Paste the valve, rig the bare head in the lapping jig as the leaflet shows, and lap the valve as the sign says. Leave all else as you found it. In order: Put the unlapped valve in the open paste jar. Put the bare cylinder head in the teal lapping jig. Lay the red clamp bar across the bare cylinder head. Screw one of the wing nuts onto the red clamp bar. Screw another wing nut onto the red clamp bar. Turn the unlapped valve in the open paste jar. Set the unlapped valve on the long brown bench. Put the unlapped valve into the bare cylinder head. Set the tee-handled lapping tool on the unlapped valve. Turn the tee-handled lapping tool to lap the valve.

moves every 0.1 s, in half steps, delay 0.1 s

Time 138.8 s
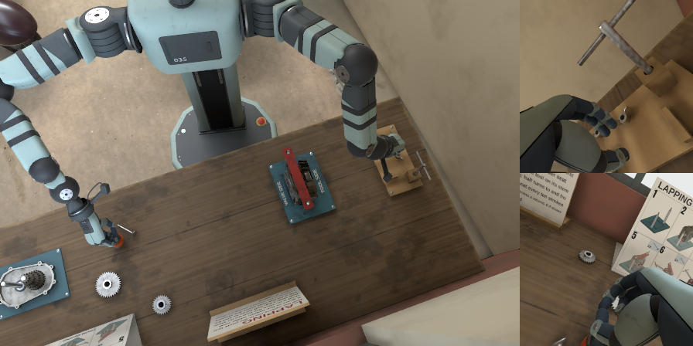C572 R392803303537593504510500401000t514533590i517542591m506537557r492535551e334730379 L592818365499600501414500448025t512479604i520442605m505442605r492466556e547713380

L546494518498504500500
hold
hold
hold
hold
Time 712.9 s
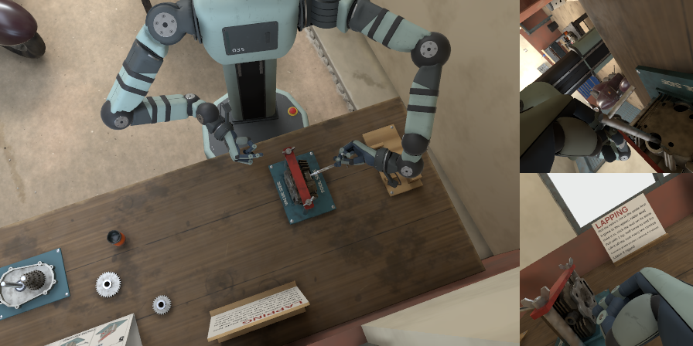C572 R492806362597517483483500401000t517537567i515540604m505537562r492534555e391784387 L546797351409528470526484405000t512448597i518465603m504476594r491463547e599737402

hold
hold
L506500515457512484500
L504500524414524470500t506481485
L505504528392532463500
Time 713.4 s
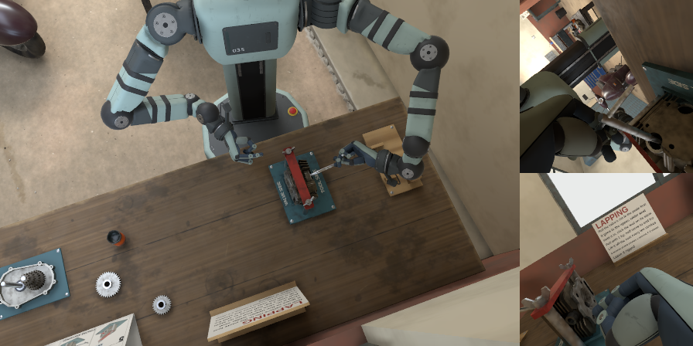C572 R492806362597517483483500401000t517537567i515540604m505537562r492534555e391784388 L546797351409528470525480405000t513448597i518465603m504476594r491463546e599736403

L507510527390534461500
L512516522390534461500e520452565
L513520519390534461500e528478571
L516524515389534459500e532504572
L517526510389532459500e537530575
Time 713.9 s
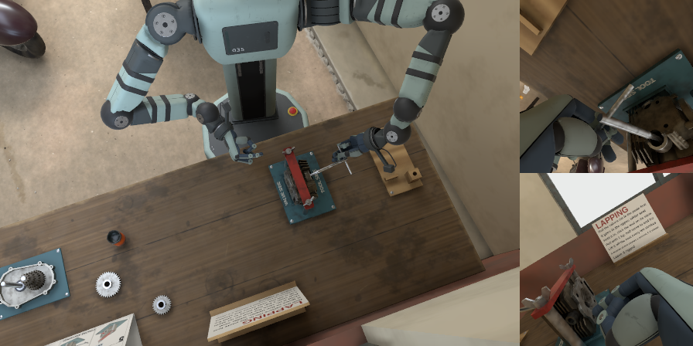C572 R492806362597516483483500401000t517537567i515540604m505537562r492534555e391784388 L545799356409527470484408465000t512448597i518465603m504476594r491463547e603720417

L520524505390532463500e540558577
L520524499392532465500e540582577
L519522495394530464500e532594570
L521520493397528466500
L520516489401526467500
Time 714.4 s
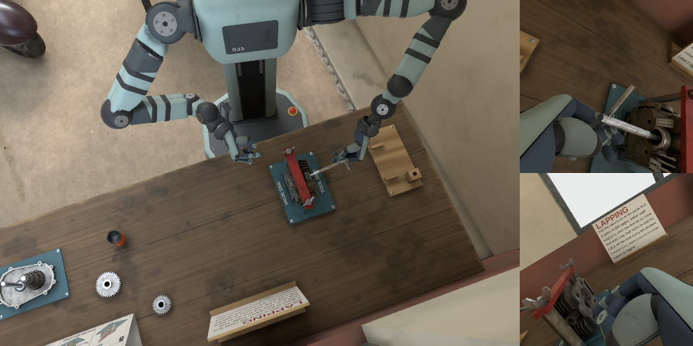C572 R492806363597517483483500401000t517537567i515540604m505537562r492534555e391784387 L547804356408528472460431561000t512448597i518465602m504476594r491463546e612734435

L521512486404524468500
L521506486402526469500
L517500487395530468500
L513494493420522476500
L509490504492500502500
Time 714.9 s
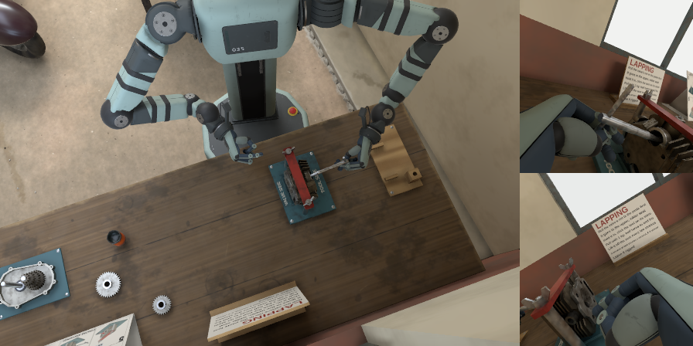C572 R492806362597517483483500401000t517537567i515540604m505537562r492534555e391784387 L549806351409530471475516595000t512448597i518465603m504476594r491463546e610748424

L505488513559478522500
L502488518588470532500
Re498498499 L502490518593468533500e516464581
L503492512595468534500e507464554
L502490510601468535500e495446503
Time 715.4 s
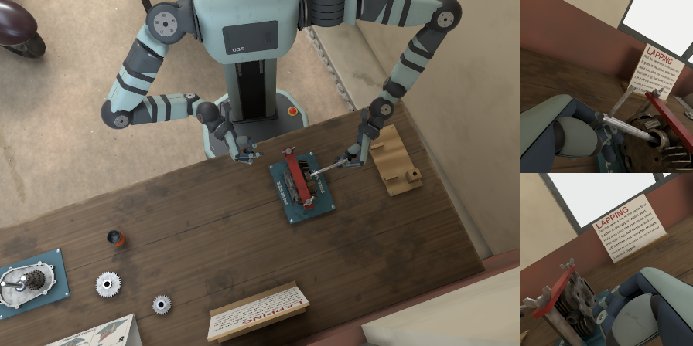C572 R492806363597517484483500401000t517537567i515540604m505537562r492534555e391784388 L548804354409529470461466586000t512448597i518465603m504476594r491463546e613740437

L504488507606466536500e482420459
L505488505608464535500e470412435
L507486502607462533500e464422431
L506486501610462535500e459444424
L508488498612462536500e463472425
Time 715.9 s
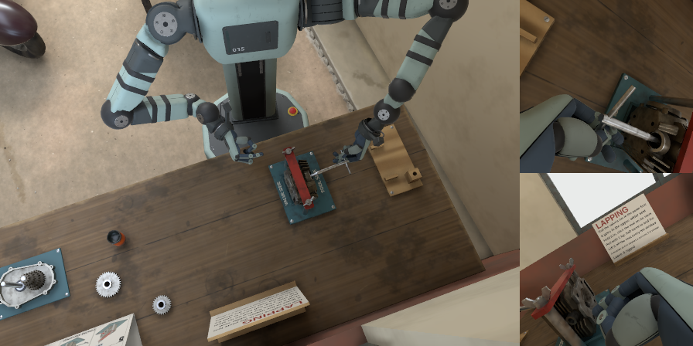C572 R492806362597517483483500401000t517537567i515540604m505537562r492534555e391784387 L547802355409528471466408519000t512448597i518465603m504476594r491463546e608724426

L509490496614462536500e467500426
L511492493614462536500
L513494493614462536500
L513496493614462536500t507480485
L513496493614462536500
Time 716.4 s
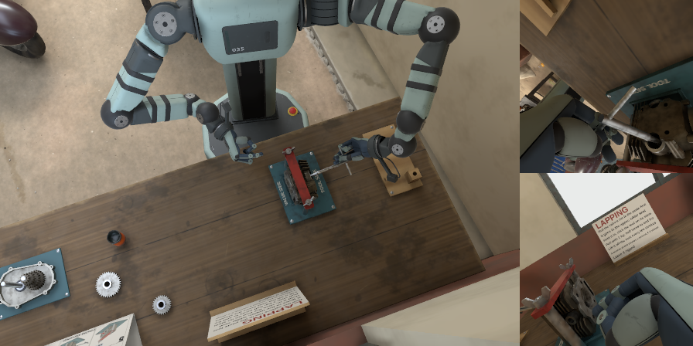C572 R492806362597517483483500401000t517537567i515540604m505537562r492534555e391784388 L546798353409528470508440420000t512448597i518465602m503476594r491463547e599728405

L510496500574474525500
L505498513491502498500
L504500524421522474500
L505506528394532462500
L509512527390534461500
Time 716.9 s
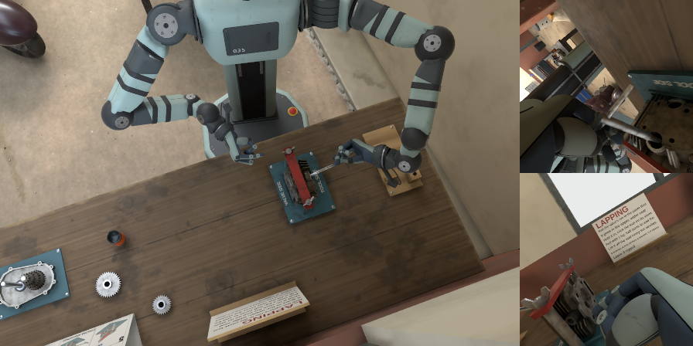C572 R492806362597517483483500401000t517537567i515540604m505537562r492534555e391784388 L546797353409528470515454413000t512448597i518465602m504476594r491463546e599729405

L512518522390534461500
L515522517388534462500e531490575
L517524512388534462500e538518577
L518524508390532461500e542544578
L519524503392530463500e539568575
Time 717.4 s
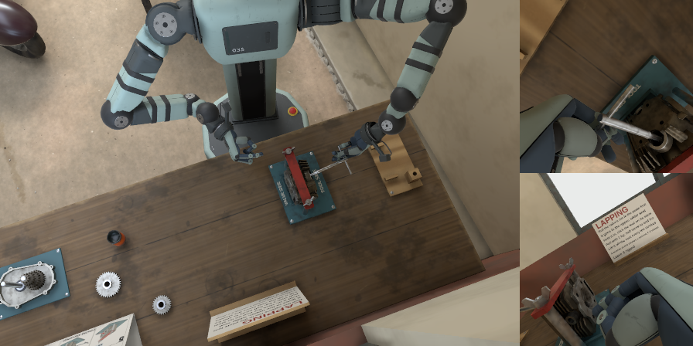C572 R492806363597517483483500401000t517537567i515540604m505537562r492534555e391784388 L546801356408527471470405504000t512448597i518465602m504476594r491463547e608723426

L520522499394530464500e535588574
L519520493397530466500e525596560
L520518491399528465500
L522514488401526467500
L521510486404526468500
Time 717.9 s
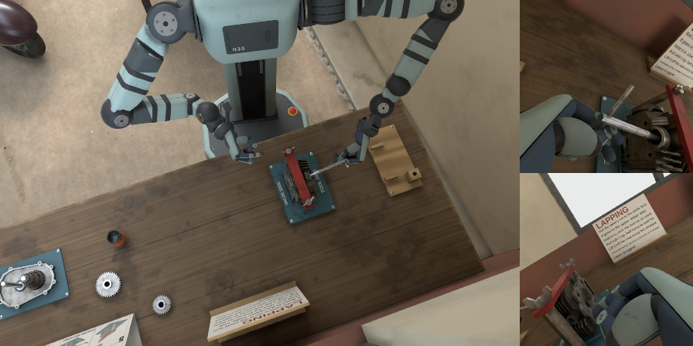C572 R492806363597517483483500401000t517537567i515540604m505537562r492534555e391784387 L548805355408528472461452578000t512448597i518465602m504476594r491463546e613739437

L519504485400528469500
L517496487393530469500
L513494495418522477500
L511494501458510490500
hold
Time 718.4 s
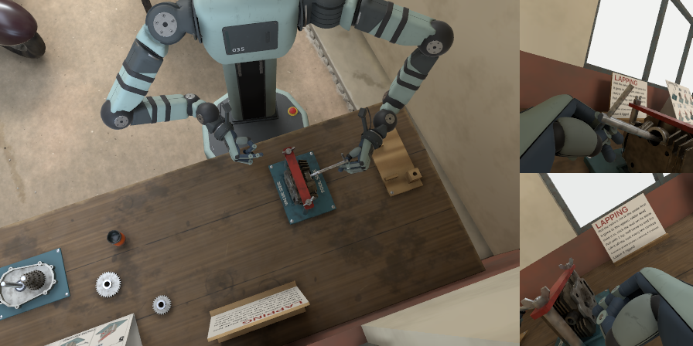C572 R492806362597517483483500401000t517537567i515540604m505537562r492534555e391784387 L549806351409530471482536592000t513448597i518465603m504476594r491463546e609752420

hold
L508494508537486516500
L505492513575474527500
L502490518593470533500
Re498498499 L502490516593470535500e517458586
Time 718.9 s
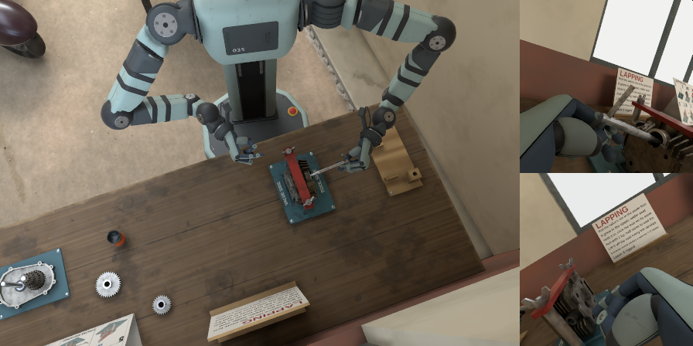C572 R492806362597517483483500401000t517537567i515540604m505537562r492534555e391784388 L549805351409530470473515595000t512448597i518465603m504476594r491463546e611747425

L503490512595468534500e508466564
L502490510599468535500e498454519
L502488508603466534500e487426472
L503488505608464535500e476410444
L505486503608464535500e464416431
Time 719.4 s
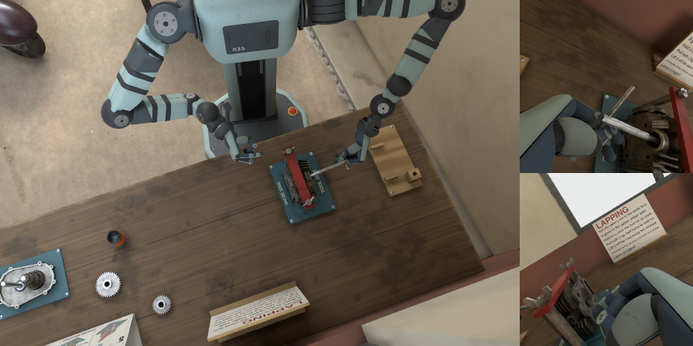C572 R492806363597517483483500401000t517537567i515540604m505537562r492534555e391784388 L547803355409528471460431560000t512448597i518465603m504476594r491463546e612734434

L506486501610464535500e461436427
L508488498611464534500e460462423
L509490496614462536500e465488424
L511492495614462536500e470516427
L513494493614462536500e477542432
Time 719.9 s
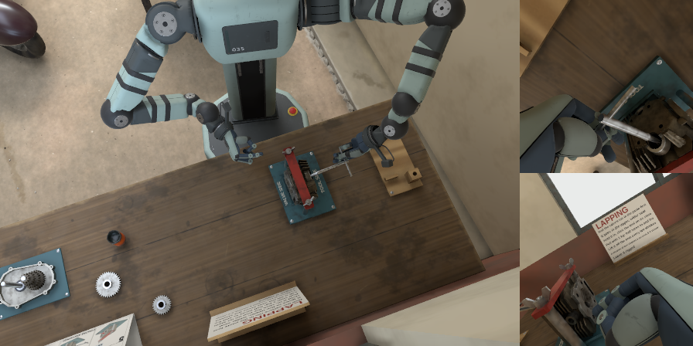C572 R492806363597517483483500401000t517537567i515540604m505537562r492534555e391784388 L546799354409528470487411455000t512448597i518465602m504476594r491463546e601721412

L513496493614462536500
L513494493614462538500
L512494497596468530500
L508498508518492506500
L503500522439518480500
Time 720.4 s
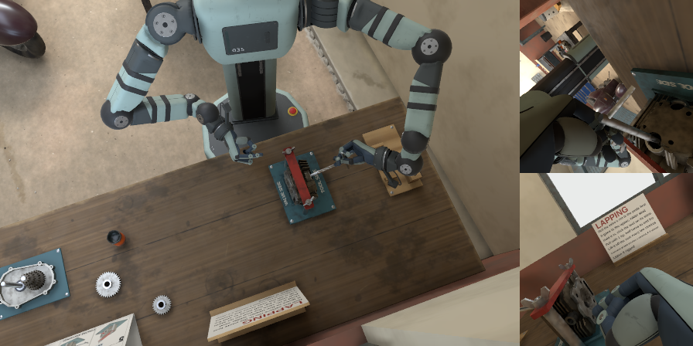C572 R492806362597517483483500401000t517537567i515540604m505537562r492534555e391784388 L546797351409528470525480405000t512448597i518465602m504476594r491463547e599734403

L503504530397530466500
L507510527390532461500
L512516522388534462500
L515520517390534461500e528480571
L516524515390534461500e535508574
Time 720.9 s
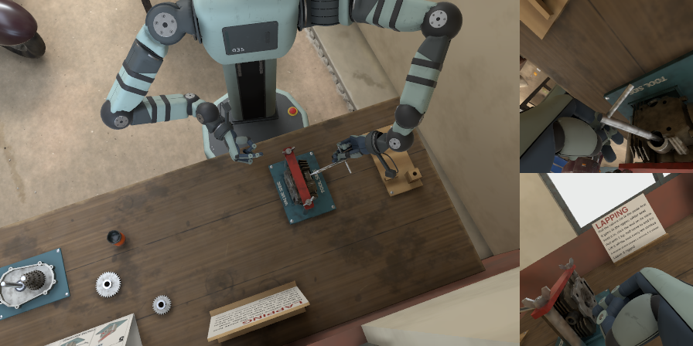C572 R492806362597516483483500401000t517537567i515540604m505537562r492534555e391784388 L545799355409527470492415448000t512448597i518465602m504476594r491463547e602720414

L517524510390532461500e540536577
L519524503390532461500e540562577
L520524499392530463500e538584577
L519522495396530464500e529594567
L519518493399528465500
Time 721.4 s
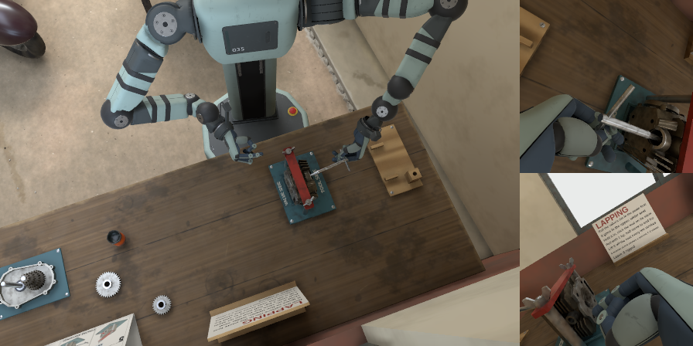C572 R492806363597517483483500401000t517537567i515540604m505537562r492534555e391785388 L547803356408528471461420546000t512448597i518465602m504476594r491463546e611730432

L522516488401528467500
L521512486404526468500
L519506485402528469500
L517498487393530469500
L513492495425520479500
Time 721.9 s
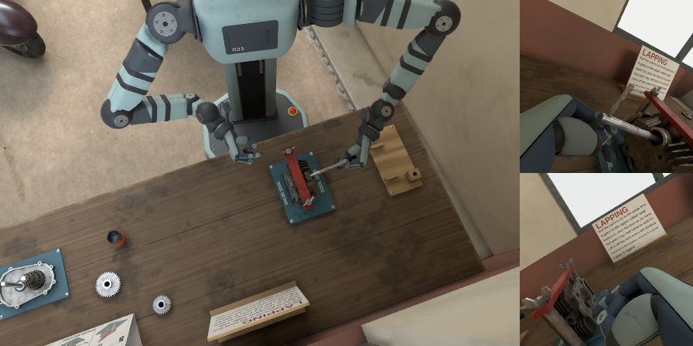C572 R492806362597517483483500401000t517537567i515540604m505537562r492534555e391784388 L549806352409530471469498595000t513448597i518465603m504476594r491463546e612745429

L508490506501496504500
L505488513563476523500
L502488518588470532500
L502490516593470535500e513460577
L501492512597468536500
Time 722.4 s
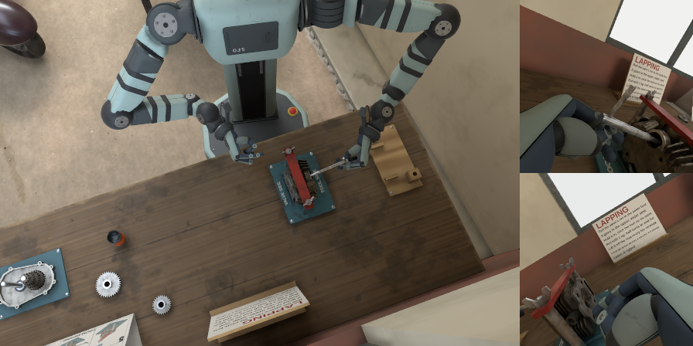C572 R492806363597517483483500401000t517537567i515540604m505537562r492534555e391784388 L548805353409530471464482592000t513448597i518464603m504476594r491463546e613741435

L502490508601466535500
L504488507605466534500
L505486505607464533500
L507486502608462535500
L508486500610462535500
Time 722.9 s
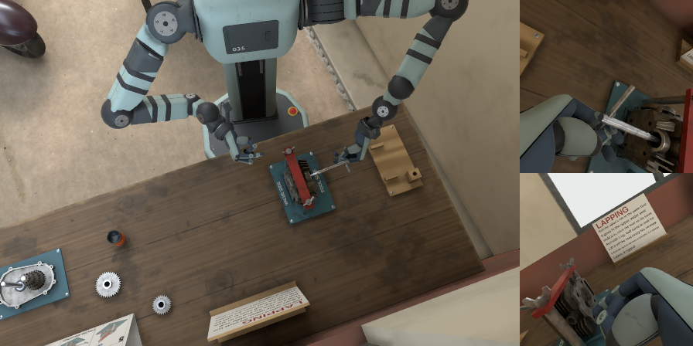C572 R492806362597517483483500401000t517537567i515540604m505537562r492534555e391784388 L547802355409528471464411527000t512448597i518465603m504476594r491463546e608724426

L508488498612462536500
L509490496614462536500
L511492493614462536500
L513494493614462536500
L513496493614462538500
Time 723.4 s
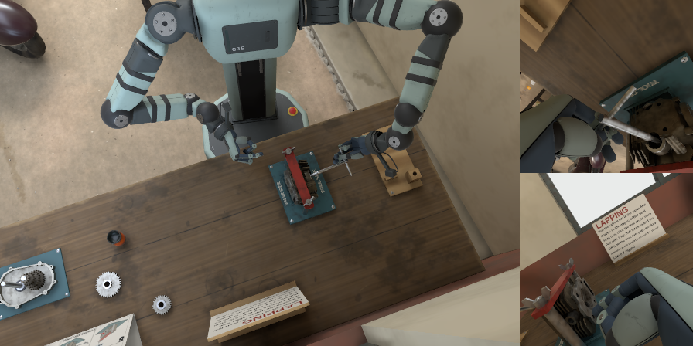C572 R492806362597517483483500401000t517537567i515540604m505537562r492534555e391784388 L546798354409528470495420440000t512448597i518465602m504476594r491463547e600721410

L513496493614462538500
L511496501567478521500
L506498515482504492500
L502500526417524471500
L505506530392532465500
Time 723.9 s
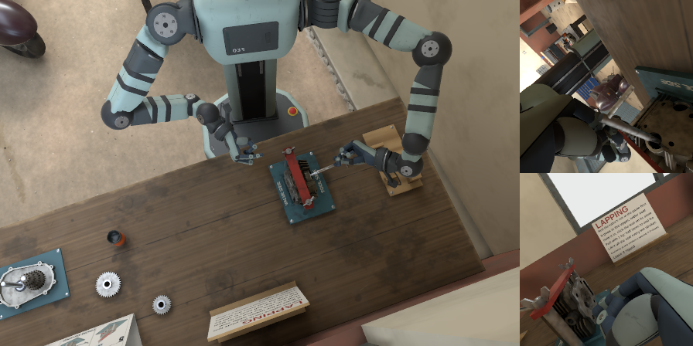C572 R492806362597517483483500401000t517537567i515540604m505537562r492534555e391784388 L546797352409528470521470407000t512448597i518465603m504476594r491463546e599732403

L508514525390534463500e517444562
L513518519390534461500e523468568
L516522517388534462500e531490575
L517524512388532462500e535516576
L518524508390532461500e540546577
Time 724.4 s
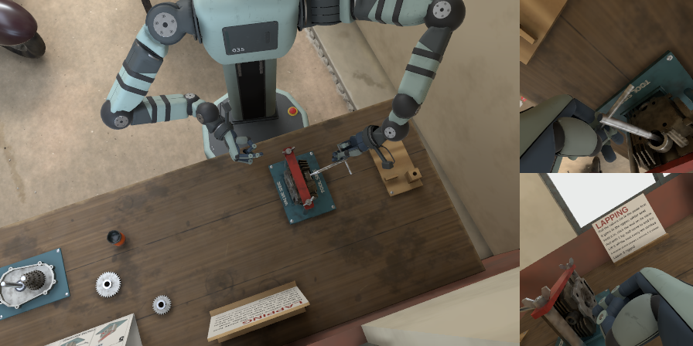C572 R492806362597516483483500401000t517537567i515540604m505537562r492534555e391784388 L546800356408527470480405475000t512448597i518465602m504476594r491463547e604720419

L519524502392530463500e539572575
L520524497394530464500e534590572
L519520493397530466500e525592560
L520518491399528465500
L522514488401526467500
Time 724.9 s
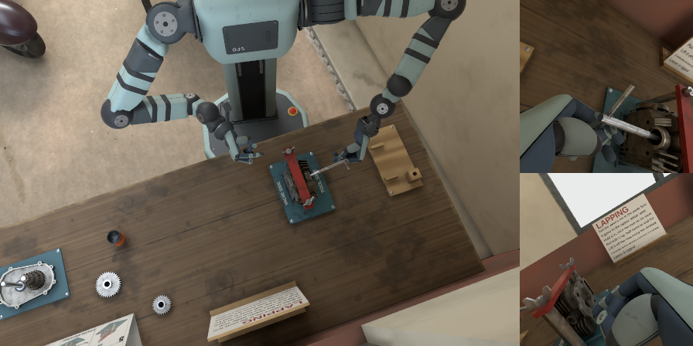C572 R492806363597517483483500401000t517537567i515540604m505537562r492534555e391784388 L547804355408528472460438568000t512448597i518465603m504476594r491463546e612737436

L521510486404524468500
L519502485400528469500
L516496488395530468500
L507494494422522478500
L500498498463510493500
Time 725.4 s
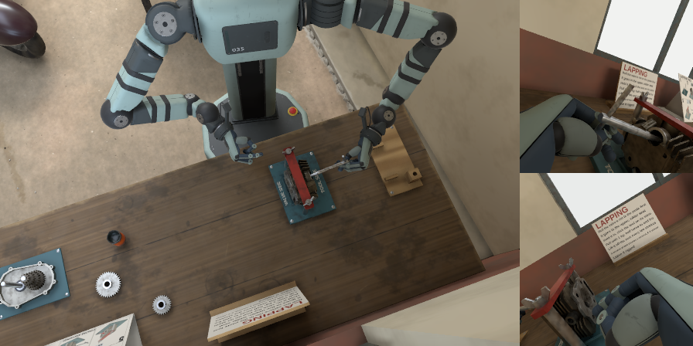C572 R492806362597517483483500401000t517537567i515540604m505537562r492534555e391784388 L549806351409530471478525594000t513448597i518465603m504476594r491463546e610749423

L492500500488502501500
L487500499
L487500499
L489500499
hold
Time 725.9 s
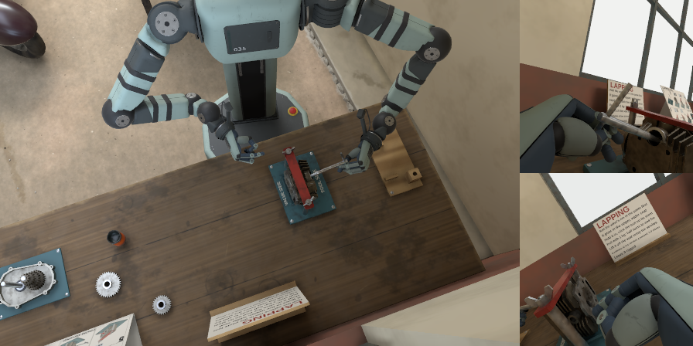C572 R493806363597517484483500401000t517537567i515540604m505537562r492534555e391784388 L549806350410529469483541590000t513448597i518465603m504476594r491464546e608754418

hold
L499496504
L505494505
L510494506
L512494507507498502500
L507492511539488515500
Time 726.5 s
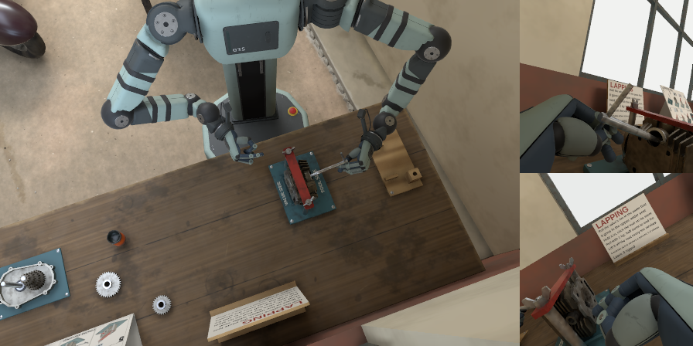C572 R492806362597517483483500401000t517537567i515540604m505537562r492534555e391784388 L549806350409529470483540590000t513448597i518465603m504476594r491463546e608753419

L504490516573476527500
L502490518591470533500
Re498498499 L502490516593470533500e517458586
L501492512595470534500
L500490510599468535500
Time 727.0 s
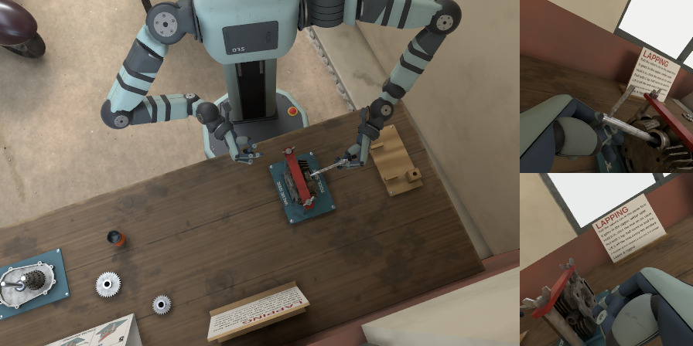C572 R492806363597517484483500401000t517537567i515540604m505537562r492534555e391784388 L548805353409529470464480591000t513448597i518464603m504476594r491463546e612742434

L502488508603466534500
L503486505605466534500
L505486503608464535500
L506486501611462534500
L508488498614462536500
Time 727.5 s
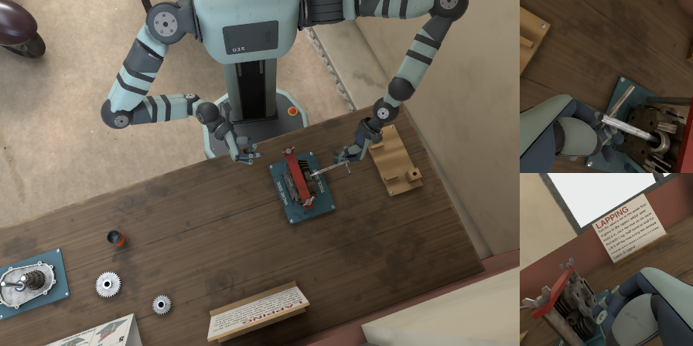C572 R492806362597517483483500401000t517537567i515540604m505537562r492534555e391784388 L547801355408528471467407515000t512448597i518465603m504476594r491463546e606721423

L509490496614462536500
L511492495612462536500
L513494493614462536500
L513496493614462536500
L513496493614462536500
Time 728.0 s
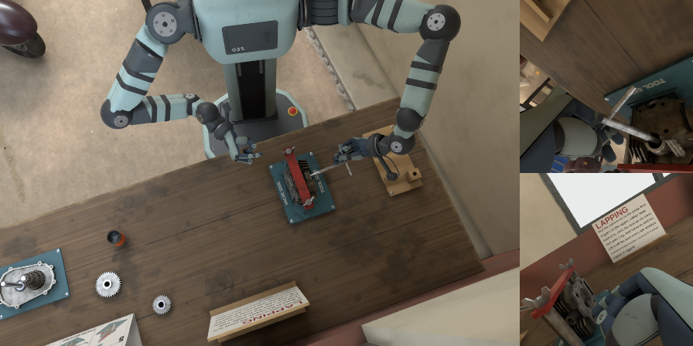C572 R492806362597517483483500401000t517537567i515540604m505537562r492534555e391784388 L546798353409528470501428431000t512448597i518465602m504476594r491463547e600723408

L512496497594468530500
L509496510518492506500
L503498522439518480500
L503504528397530466500
L507512527390532461500e514432558
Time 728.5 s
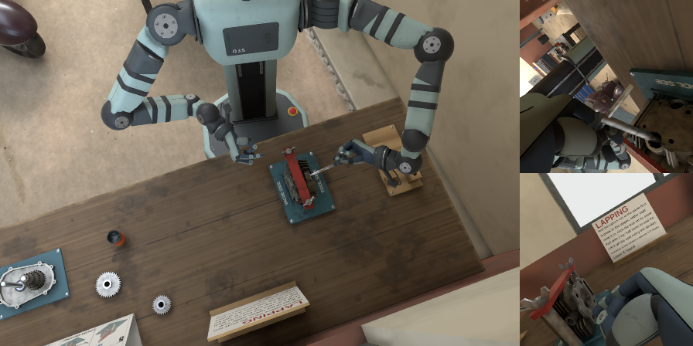C572 R492806362597517483483500401000t517537567i515540604m505537562r492534555e391785388 L546797352409528470517459410000t512448597i518465603m504476594r491463546e599730405

L512516522390534461500e523456567
L515520519390534461500
L516524515390534461500
L517524510390532461500
L519524503390532461500
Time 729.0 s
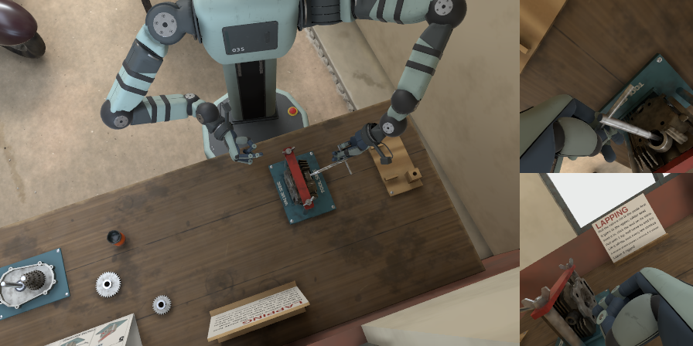C572 R492806362597516483483500401000t517537567i515540604m505537562r492534555e391784388 L546801356408527471472404497000t512448597i518465602m504476594r491463547e607723425

L520524499392530463500
L519522495396530464500
L521520493399528465500
L522516488399528467500
L521512486404526468500
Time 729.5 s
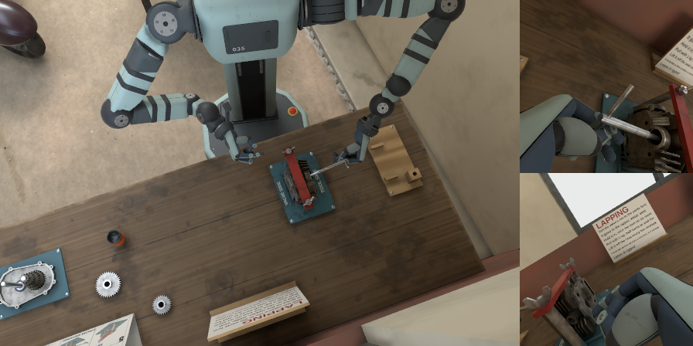C572 R492806363597517483483500401000t517537567i515540604m505537562r492534555e391784388 L548805355409529471461455580000t513448597i518465603m504476594r491463546e613740435

L519506487402526469500
L517498487395530468500
L513492495427520479500
L508490506501496504500
L506488515564476525500
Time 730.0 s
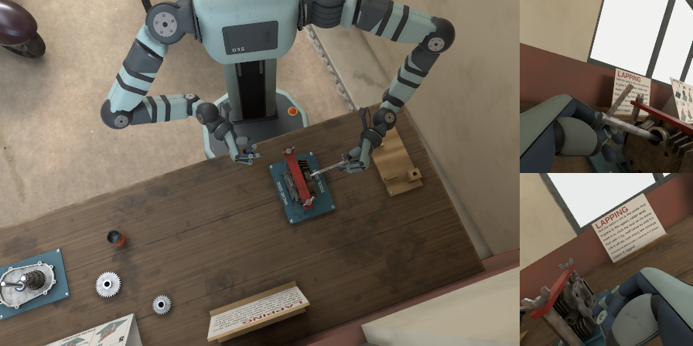C572 R492806362597517483483500401000t517537567i515540604m505537562r492534555e391784388 L549806351409530471479528594000t513448597i518465603m504476594r491463546e610749423

Re500500500 L502488518589470534500e522454587
Re498500500 L502490516593470533500e513466579
L503492512595468534500
L502490508601466535500
L504488507606466536500
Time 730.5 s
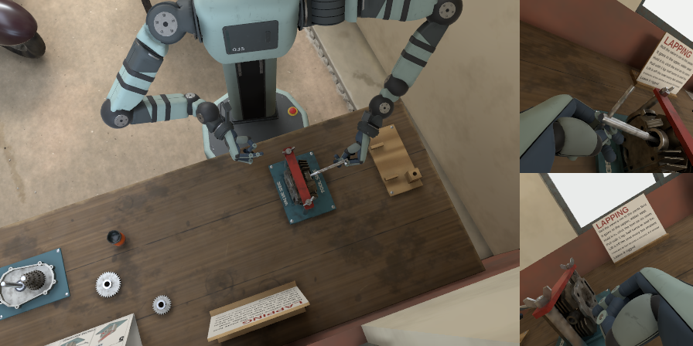C572 R492806363597517484483500401000t517537567i515540604m505537562r492534555e391785388 L548804354409529471460456581000t512448597i518464603m504476594r491463546e613740437

L505486505608464535500
L507488502610462535500
L508486500611462534500
L510488498612462536500
L511490495614462536500
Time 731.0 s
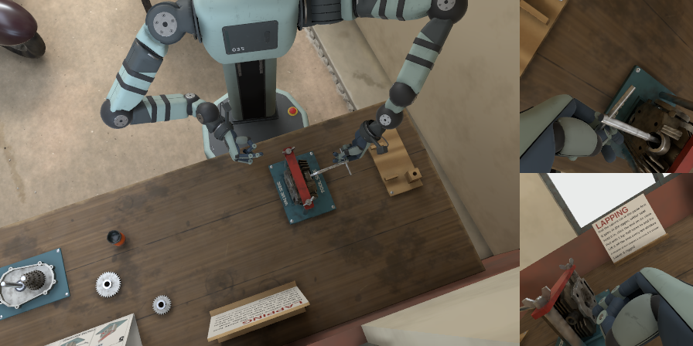C572 R492806363597516483483500401000t517537567i515540604m505537562r492534555e391785388 L546801355409528471472404497000t512448597i518465603m504476594r491463546e605721422

L511492493614462536500
L513494493614462536500
L513496493614462536500
L513496493614462536500
L512496497590470529500
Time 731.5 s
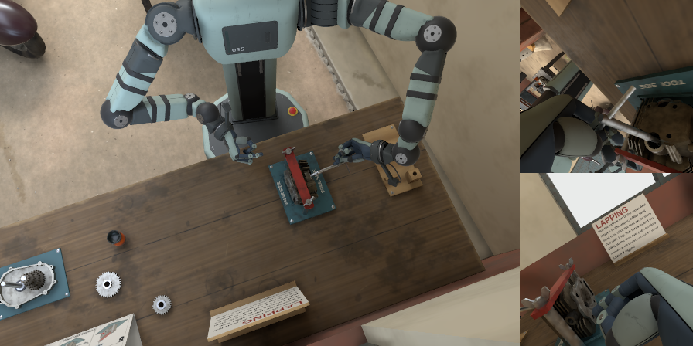C572 R492806362597517483483500401000t517537567i515540604m505537562r492534555e391785388 L546797352409528470517460410000t512448597i518465603m504476594r491463546e598733403

L511498503547484517500
L510500506516494504500
L510500508
hold
L509500512477506491500
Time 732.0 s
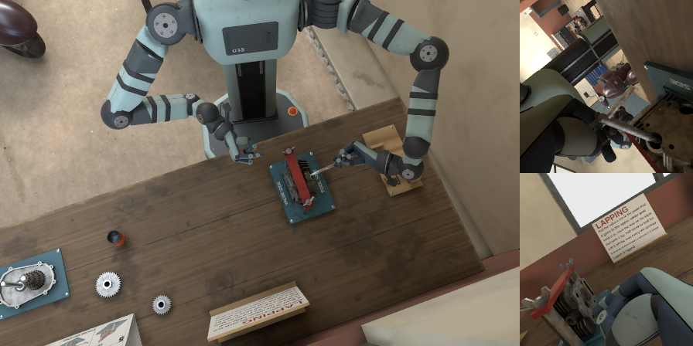C572 R492806362597517483483500401000t517537567i515540604m505537562r492534555e391785388 L546797351409528470529491405000t512448597i518465603m504476594r491463547e599739402

L505498519435518477500
L504502526403528466500
L507508527392534463500
L510514524390534461500e514440558
L514518521390534461500e526466570
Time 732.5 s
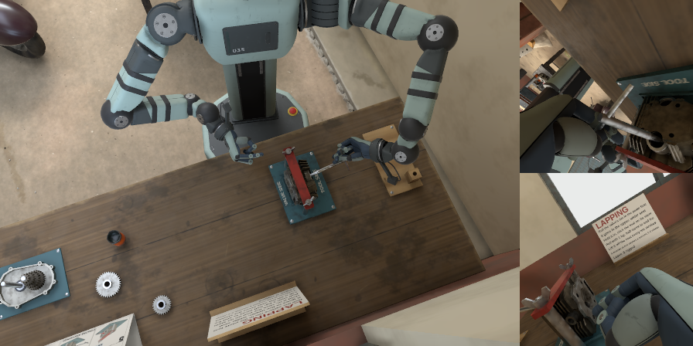C572 R492806362597517483483500401000t517537567i515540604m505537562r492534555e391785388 L545797354409527470506435424000t512448597i518465603m504476594r491463547e600724409

L515522517389534459500e530490573
L517524512390534461500e535516574
L518524508390532461500e540544577
L519524503392530463500e540572579
L520522497394530464500e535590574
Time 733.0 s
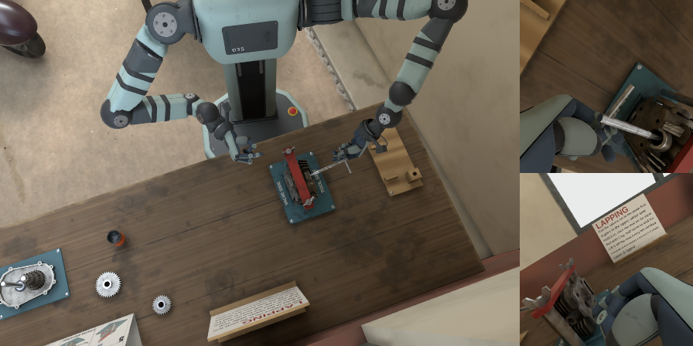C572 R492806363597516484483500401000t517537567i515540604m505537562r492534555e391785388 L546802356408528471467407516000t512448597i518465602m504476594r491463547e608724427

L521520493397530466500
L520518491397528466500
L522514488401526467500
L521510486404526468500
L519502485400528469500
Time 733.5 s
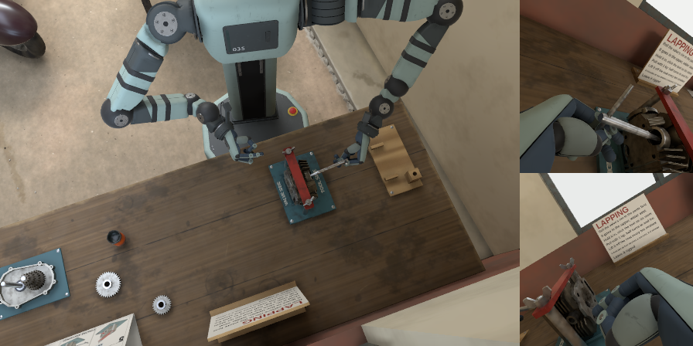C572 R492806363597517483483500401000t517537567i515540604m505537562r492534555e391785388 L548805354409529471463470588000t513448597i518465603m504476594r491463546e613741435

L516496488398528470500
L512492499454512489500
L507490511530488513500
L504488517579472530500
Re500498498 L502488518591468533500e520456588
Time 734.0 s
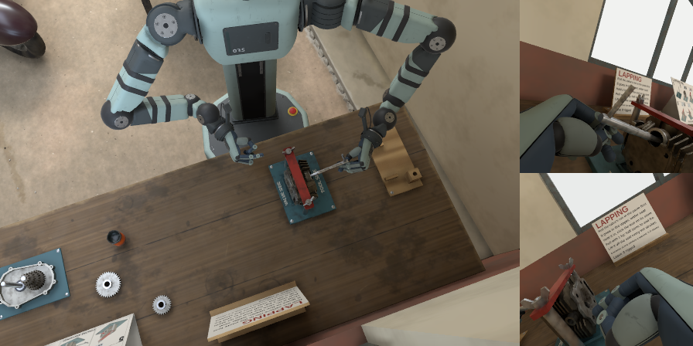C572 R492806362597517483483500401000t517537567i515540604m505537562r492534555e391785388 L549805351409530471475517595000t512448597i518465603m504476594r491463547e610747425

L501490514593468535500
L502492510599468535500
L504490507604466536500
L503488505605466534500
L505486505607464533500
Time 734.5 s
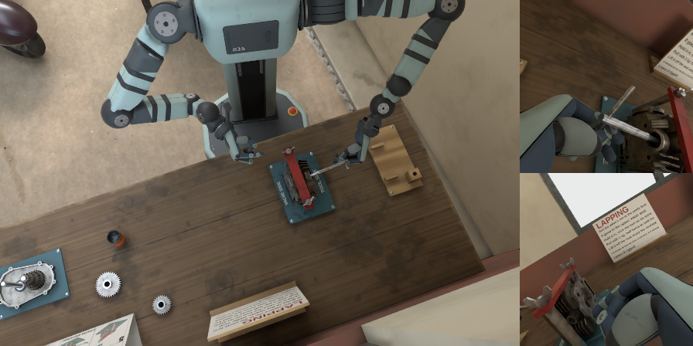C572 R492806363597517483483500401000t517537567i515540604m505537562r492534555e391784388 L548804355408528471460434563000t512448597i518465603m504476594r491463546e612735435

L507486502610462535500
L508488498612462536500
L509488496614462536500
L511490495614462536500
L513494493614462536500
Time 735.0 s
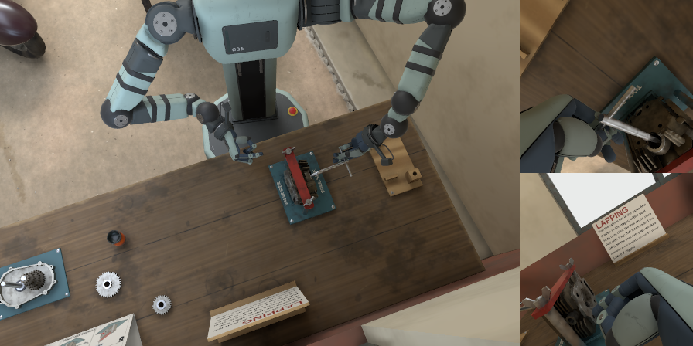C572 R492806363597517483483500401000t517537567i515540604m505537562r492534555e391785388 L546800355409528471482407468000t512448597i518465603m504476594r491463546e603719416

L513496493614462536500
L513496493614462536500
L513496495605466534500
L510496506536488512500
L505498519451512483500
